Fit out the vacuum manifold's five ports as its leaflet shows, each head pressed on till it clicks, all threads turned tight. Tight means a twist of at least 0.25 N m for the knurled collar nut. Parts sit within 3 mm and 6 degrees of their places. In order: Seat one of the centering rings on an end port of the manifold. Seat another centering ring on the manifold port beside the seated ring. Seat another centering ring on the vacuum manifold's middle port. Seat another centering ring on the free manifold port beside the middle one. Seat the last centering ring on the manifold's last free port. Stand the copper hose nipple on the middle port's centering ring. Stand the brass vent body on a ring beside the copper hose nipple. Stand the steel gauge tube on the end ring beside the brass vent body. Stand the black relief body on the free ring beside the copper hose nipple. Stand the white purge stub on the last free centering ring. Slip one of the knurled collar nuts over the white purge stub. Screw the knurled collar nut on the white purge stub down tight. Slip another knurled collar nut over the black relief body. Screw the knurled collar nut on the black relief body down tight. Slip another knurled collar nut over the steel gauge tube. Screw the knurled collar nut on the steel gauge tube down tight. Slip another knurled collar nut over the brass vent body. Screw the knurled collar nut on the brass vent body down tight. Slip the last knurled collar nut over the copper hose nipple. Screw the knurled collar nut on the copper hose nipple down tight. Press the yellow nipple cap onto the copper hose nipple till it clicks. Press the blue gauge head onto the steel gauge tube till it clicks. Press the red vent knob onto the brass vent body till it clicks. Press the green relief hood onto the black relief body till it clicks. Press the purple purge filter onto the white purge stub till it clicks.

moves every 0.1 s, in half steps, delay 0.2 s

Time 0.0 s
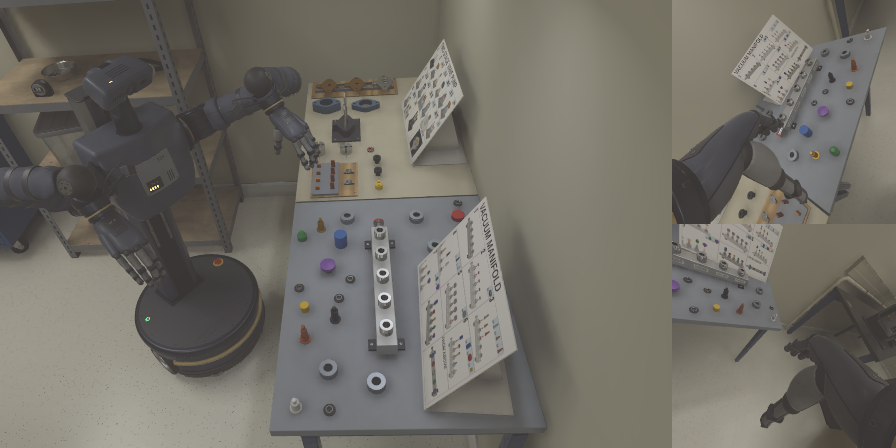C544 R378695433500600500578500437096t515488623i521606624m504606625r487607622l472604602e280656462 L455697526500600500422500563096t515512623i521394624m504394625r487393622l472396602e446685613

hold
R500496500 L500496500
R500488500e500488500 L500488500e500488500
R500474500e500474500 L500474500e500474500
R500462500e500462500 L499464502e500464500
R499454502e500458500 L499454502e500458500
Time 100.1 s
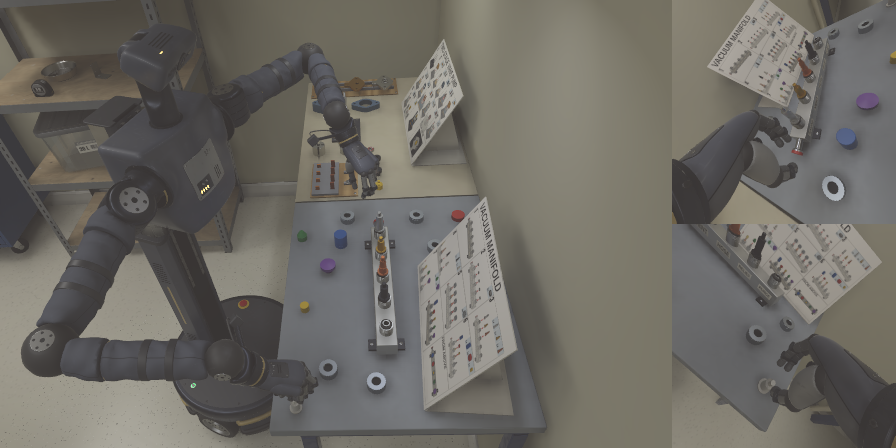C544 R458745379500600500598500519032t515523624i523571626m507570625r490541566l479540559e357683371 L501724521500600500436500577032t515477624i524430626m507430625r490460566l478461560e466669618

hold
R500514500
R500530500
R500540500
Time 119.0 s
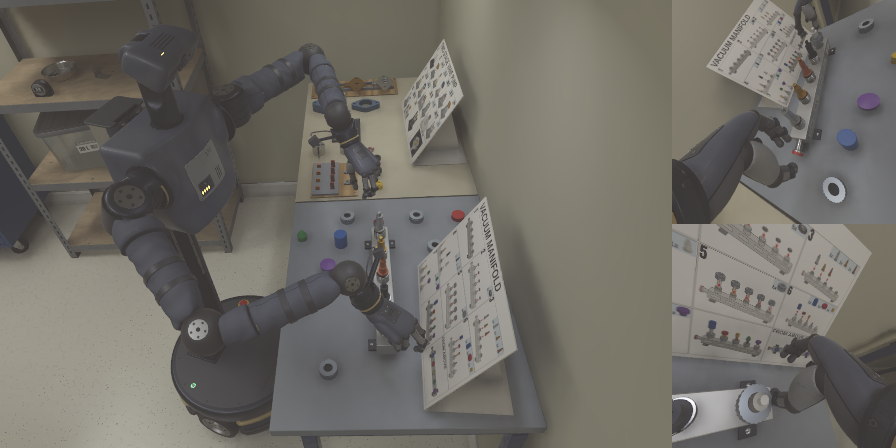C544 R518740408508599506587496450056t512518624i524589625m506589625r490541566l478539560e417704391 L501724520500600500436500577032t515477624i524430626m507430625r490460566l478461560e466670618

R545506536482500521500t505494500 L504502505
R553508510495502526500t507501501
R546510479511502526500t507507501
R531510456521502518500t502510501 L501502496
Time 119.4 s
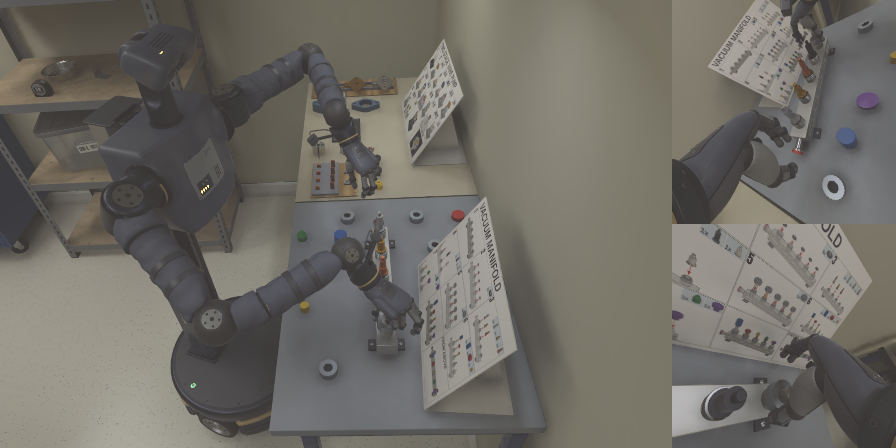C544 R520740419502599490588493452082t508492622i524589625m506589625r490541566l478539560e425703398 L501724522500600500436500577032t515477624i524430626m507430625r490460566l478461560e466670619

R505508444526502502500t497511501e487492480
R480504443526500489500t492510501
R455500456516500479500t490508501
R439498474503500472500t484502500 L495496494
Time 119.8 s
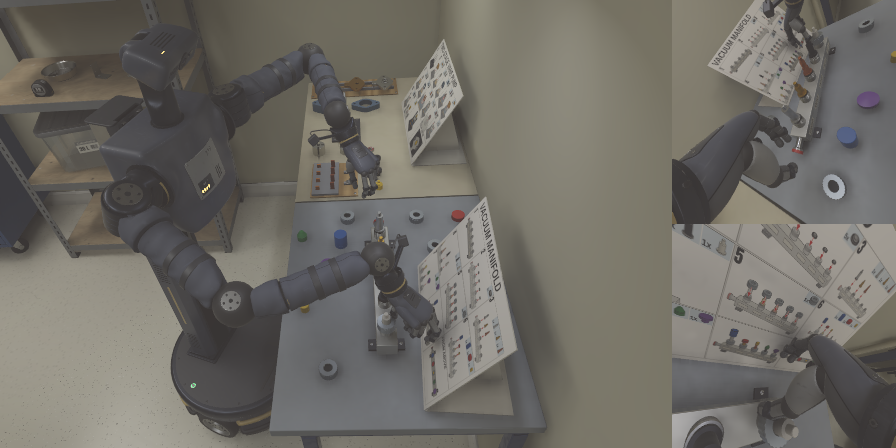C544 R527742415490599503587510451075t527499624i524589625m506589625r490541566l478539560e432699403 L501724522500600500436500577032t515477624i524430626m507430625r490460566l478461560e466669619

R440500507488498476500t482489500 L496496495
R453502540479496484500t480478500
R486504565474496498500t489474499 L498500506
R520502563473500510500t498481498
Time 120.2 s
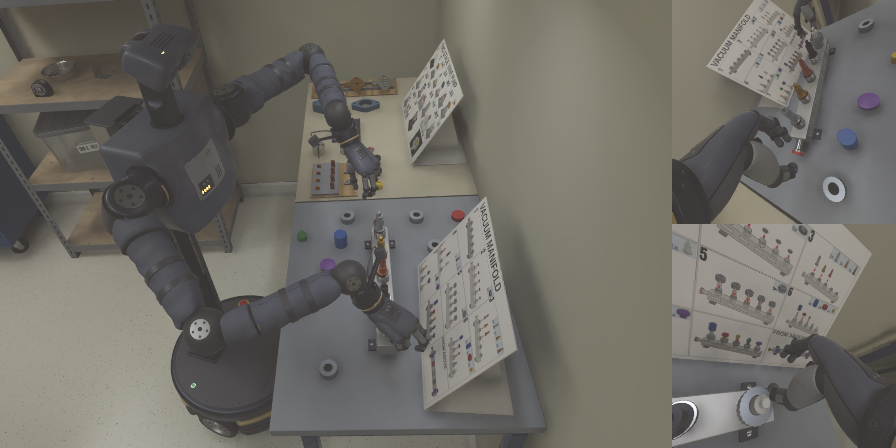C544 R519740408508599506586496449049t516525623i524589625m506589625r490541566l478539560e417704392 L501724521500600500436500577032t515477624i524430626m507430625r490460566l478461560e466669618

R546506542483500522500t504490499 L505502506
R554508521496500525500t508498501
R538502513510500510500t510505502
R509500514519500494500t506510502
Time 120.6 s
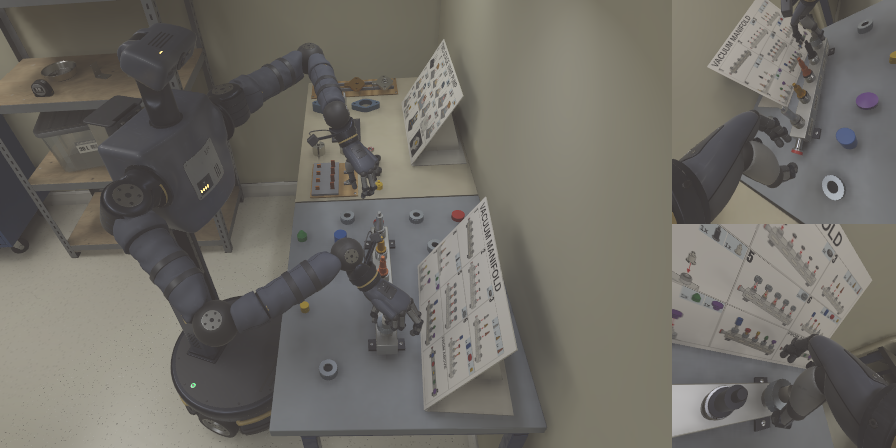C544 R520741419502599490587493452082t503492621i524589625m506589625r490541566l478539560e425704399 L501724522500600500436500577032t515477624i524430626m507430625r490460566l478461560e466669618

R472502514516500492500t505509502e474512475 L498500496
R447500508t503507501
R441496488t501504501
R448494473
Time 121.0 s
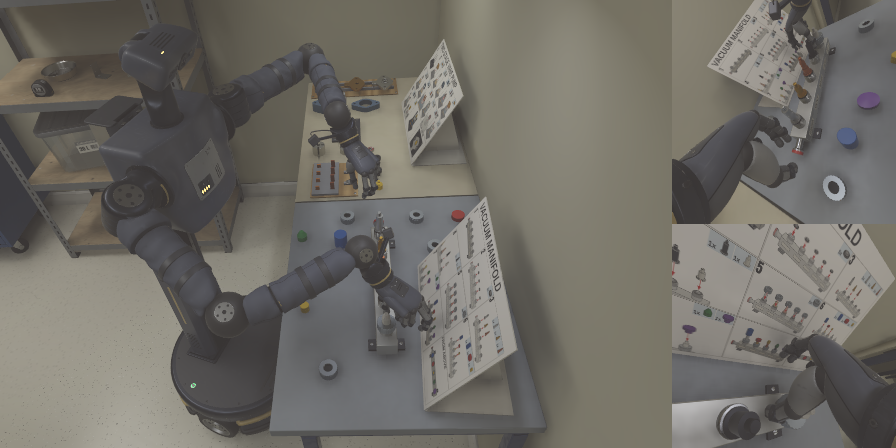C544 R522742423500600499587499452074t514500624i524589625m506589625r490541566l478539560e427704401 L501724521500600500436500577032t515477624i524430626m507430625r490460566l478461560e466669619

R467498480r500499500
hold
hold
hold
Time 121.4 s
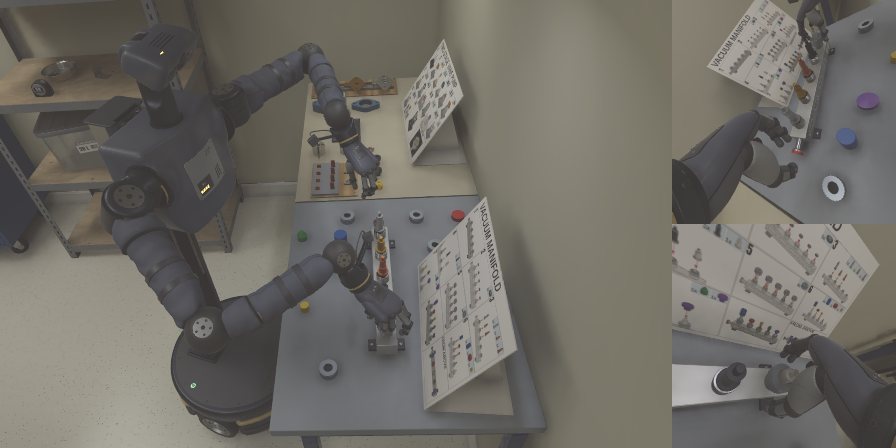C544 R512741419501600500587499452070t515504625i524589625m506589625r490541566l478539560e419705394 L501724521500600500436500577032t515477624i524430626m507430625r490460566l478461560e466669618

hold
Rt500503500i499496500m500496500
Rt500504500i499495500m500495500
Rt500504500m500495500
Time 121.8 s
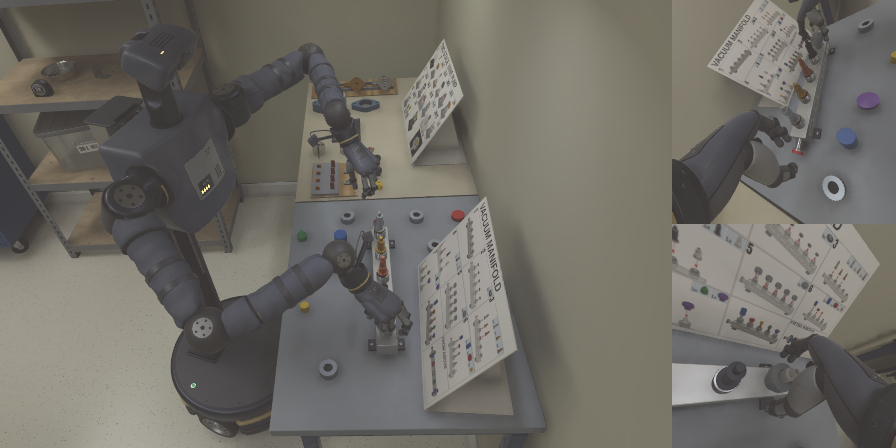C544 R512741419501600500587499452070t515504625i524589625m506589625r490540566l478539560e419705394 L501724522500600500436500577032t515477624i524430626m507430625r490460566l478461560e466669618

Rt500504500i500495500m500495500
Rt500504500i500495500m500495500
Rt500504500i500495500m500495500
Rt500504500i500495500m500495500
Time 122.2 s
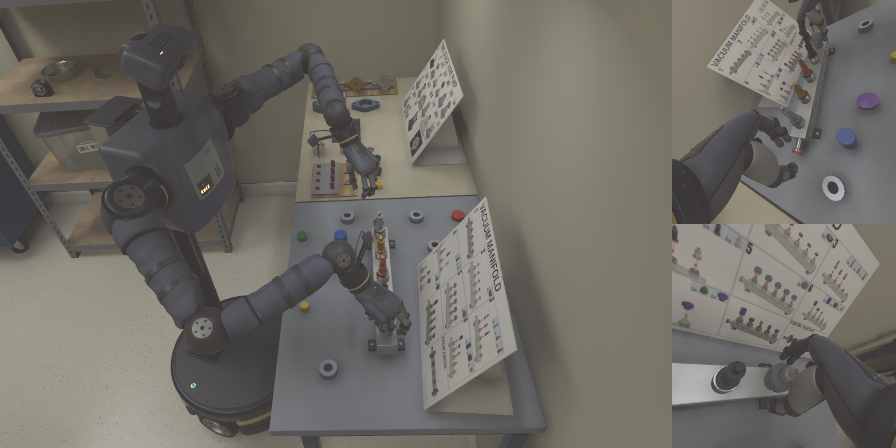C544 R512741419501600500587499452060t515508625i523583625m506583625r490540566l478539560e419705394 L501724521500600500436500577032t515477624i524430626m507430625r490460566l478461560e466669618

Rt500504500i500495500m500495500
Rt500504500i500495500m500495500
Rt500504500i500495500m500495500
Rt500505500i500495500m500499500
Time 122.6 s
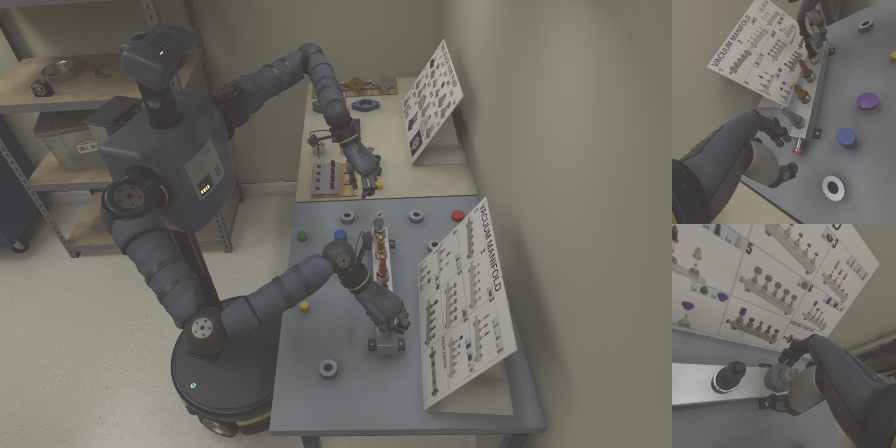C544 R512741419501600500587499452049t515513625i523577626m506577625r490540566l478539560e419705394 L501724521500600500436500577032t515477624i524430626m507430625r490460566l478461560e466669618

Rt500505500i500499500m500501500
Rt500505500
Rt500506499i500495499m500497499
Rt501518496i499488497m500490497r500500497l501500498
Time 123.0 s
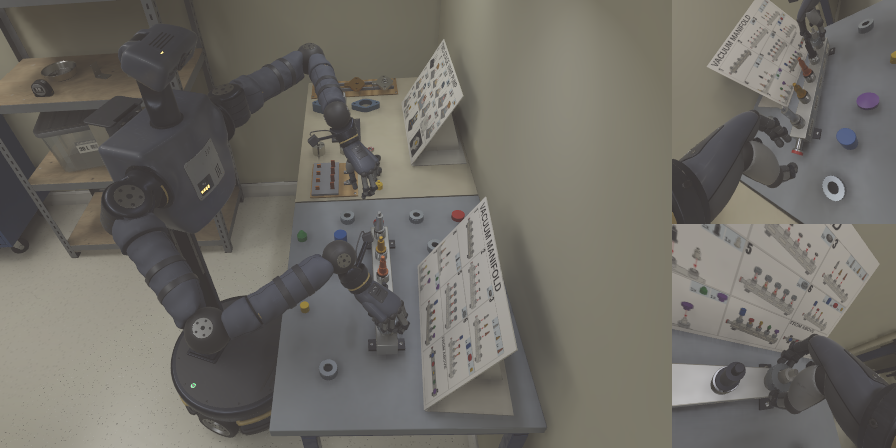C544 R512741419501600500587499452041t515518625i524574626m506575625r490540566l478539560e419705394 L501724521500600500436500577032t515477624i524430626m507430625r490460566l478461560e466669618

Rt503529491i498482495m500484495
R498498499500502500500t503529491i498482495r500500497l501500497
R498498499500514500500t502522494i498486497m500489497r500500497l501500497
R500498500500526500500t502523494r500500497
R500498500500534500500t502522494r500500497l500500498
R500498500500536500500r500500497l500500498
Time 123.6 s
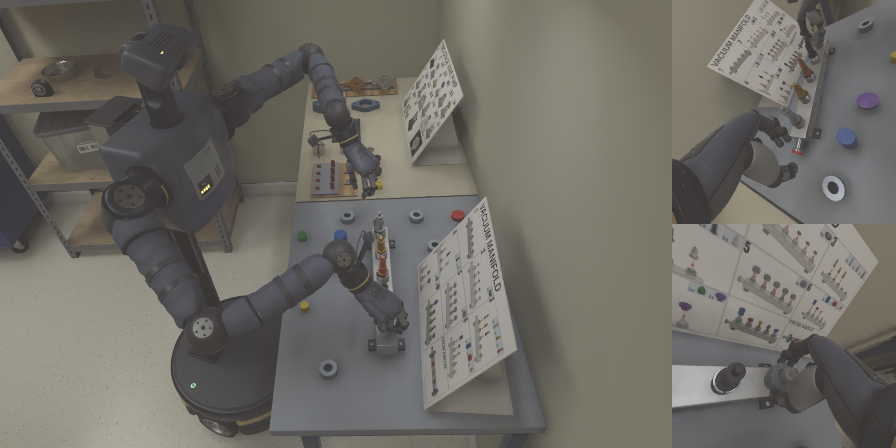C544 R512741419501600500585499448037t515521624i524572625m506573625r490540563l479539556e419706394 L501724521500600500436500577032t515477624i524430626m507430625r490460566l478461560e466669618

R498498499500536500500l500500498
R497498500500538500500r500501497l500501498
R497498500500538500500e525496524
R497498500499536502500t503524494l500501499
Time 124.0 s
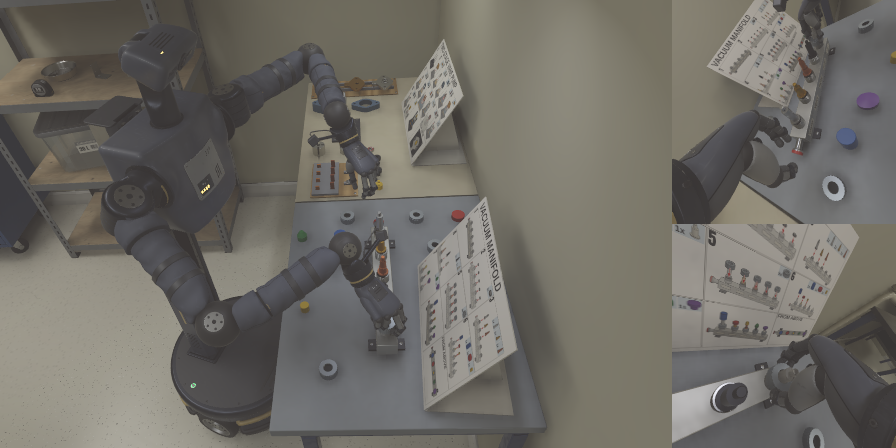C544 R512741419501600500569500428037t515520624i524572625m506573625r490540559l479539554e424707399 L501724521500600500436500577032t515477624i524430626m507430625r490460566l478461560e466669618

R497498500499536502500t502522495r500501499l500501499
R499498502502536501500t502526493i498485496m500488496
R499500502500534500500t502529492i498483496m499486496r500501499l500501499
R497498500500528500500t503532490i498481495m499485495r499501499l500501499
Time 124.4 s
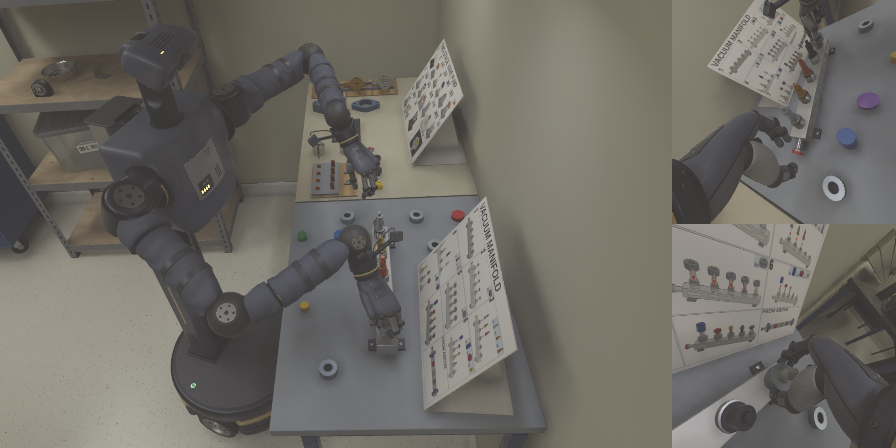C544 R512741419500600500546499411037t516520624i524572625m506573625r490541557l478540552e429706405 L501724521500600500436500577032t515477624i524430626m507430625r490460566l478461560e466669618

R497498500500516500500
Rr500501499
hold
hold
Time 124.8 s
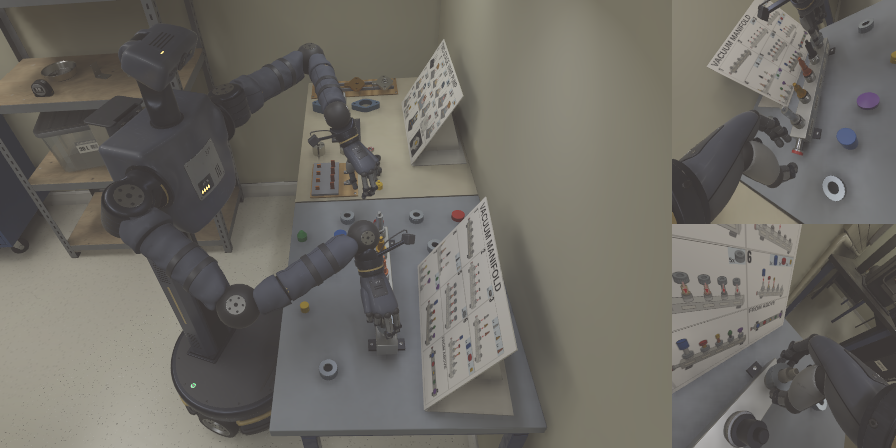C544 R512741419501600500527499404036t515521624i524572625m505573625r490542556l478542551e432707409 L501724521500600500436500577032t515477624i524430626m507430625r490460566l478461560e466669618

R497498500502510501500
R497498500502522501500
R497500500500528500500
R499500502500530500500
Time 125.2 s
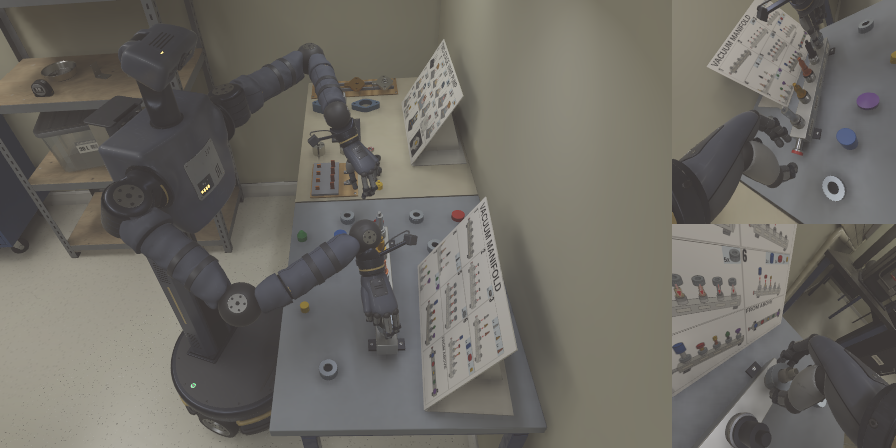C544 R512741419500600500521500402036t515521624i524572625m505573625r490543556l478542551e433706410 L501724521500600500436500577032t515477624i524430626m507430625r490460566l478461560e466669618

R499498502500532500500e520488523
R499500502502532501500e520472513
R499500502502528501500e519462504
R497498500500524500500e516464502
